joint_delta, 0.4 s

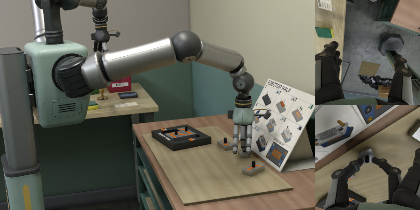R joints 107 25 -129 68 -65 26 -100, 655 -270 56, 0 0 -100, -60 -80 0, 18, tips 0 -19 145, 23 102 129, 0 17 147, -23 102 129. L joints 4 143 -15 102 -67 49 -166, 375 552 309, 0 0 -100, 0 -100 0, 126, tips 0 76 145, 23 -74 147, 0 -74 147, -23 -74 147. Torso joints 737. Base. Camera -217 -1640 616, 36 90 -24, 92 -38 -6

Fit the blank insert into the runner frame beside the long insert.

R496500500500503497501482t500509500i500500500m500491500r500500500 B500500500
